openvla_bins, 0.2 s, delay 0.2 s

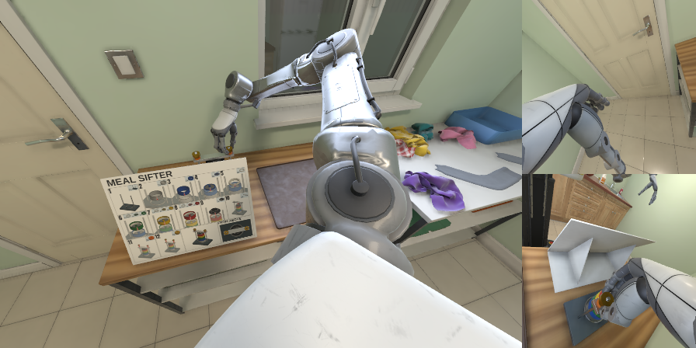R -131 -104 701, 1 70 72, -60 58 -55, 21, tips 15 31 134, 26 69 135, 6 67 135, -11 47 60. L -621 293 66, 0 70 71, 78 44 -44, 104, tips 9 10 133, 25 -112 135, 6 -113 135, -11 -113 131. Base. Head -51 45. Camera 627, 0 -70 -71

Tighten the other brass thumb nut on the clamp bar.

128 128 128 128 177 178 14 127 128 128 128 128 128 128 128 128 128 128 128 128 128 128 128 128 128 255 128 128 128 128 128 128 128 128 128 128 128 128 128 128 128 128 128
